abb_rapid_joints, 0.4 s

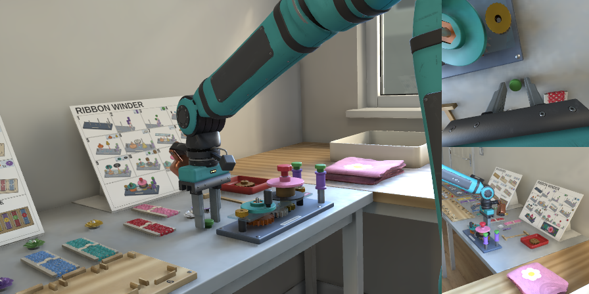R joints 8 4 113 0 63 -13, 652 -80 18, 0 0 -100, -9 100 0, 38. Camera -60 538 311, 72 -68 -15, -69 -72 -6
MoveAbsJ [7.7,3.7,113.0,0.0,63.0,-12.6], vmax, fine, tool0;
g_MoveTo 37.8;

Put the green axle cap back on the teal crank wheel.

g_MoveTo 0.0;
